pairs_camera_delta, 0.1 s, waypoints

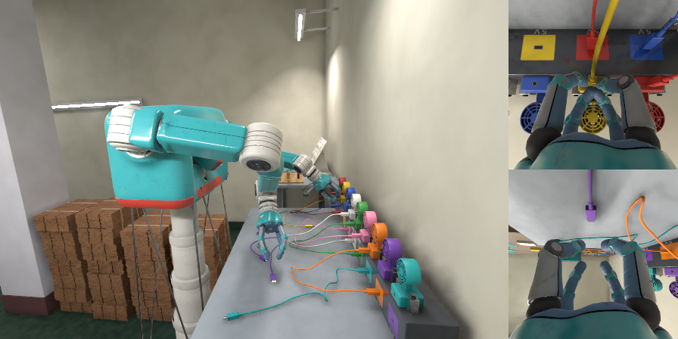R 55 245 753, 7 83 -55, 72 -43 -55, 34, tips 0 -24 123, 24 0 123, 0 24 123, -24 0 123. L 367 121 1143, 73 68 3, -37 36 86, 1, tips 0 11 120, 15 0 121, 0 -3 116, -5 0 116. Base. Camera 465, -5 -98 -19

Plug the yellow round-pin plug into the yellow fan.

R: position x=+0 y=-1 z=+0 grip=-1 index index_x=+1 index_y=+0 index_z=+0 middle middle_x=+0 middle_y=+1 middle_z=+0 ring ring_x=+0 ring_y=+0 ring_z=-1 | L: position x=+5 y=-1 z=-1 rotation rx=-0.2 ry=+0.2 rz=-1.1 grip=-1 thumb thumb_x=+0 thumb_y=-29 thumb_z=-26 index index_x=-42 index_y=+0 index_z=-46 middle middle_x=+0 middle_y=+30 middle_z=-34 ring ring_x=+33 ring_y=+0 ring_z=-35 | base forward=-1 left=+0 turn_left=+0.0
